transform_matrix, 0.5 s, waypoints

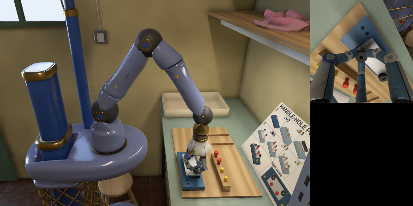R 433 -113 76, -2 -1 -100, -33 94 -1, 21, tips 0 -19 146, 17 9 146, -15 8 145. Base. Camera 229 -823 744, 4 89 -45, 100 -5 -1
matrix: -0.945 -0.327 -0.017 0.433 -0.327 0.945 -0.012 -0.113 0.020 -0.006 -1.000 0.076; gripper: 0.021; thumb: 0.000 -0.019 0.146; index: 0.017 0.009 0.146; middle: -0.015 0.008 0.145
base: 0.000 0.000 0.000

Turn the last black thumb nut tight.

matrix: -0.662 0.749 -0.023 0.431 0.749 0.662 -0.009 -0.114 0.008 -0.023 -1.000 0.076; gripper: 0.006; thumb: 0.000 -0.003 0.138; index: -0.004 -0.003 0.133; middle: 0.003 -0.002 0.134
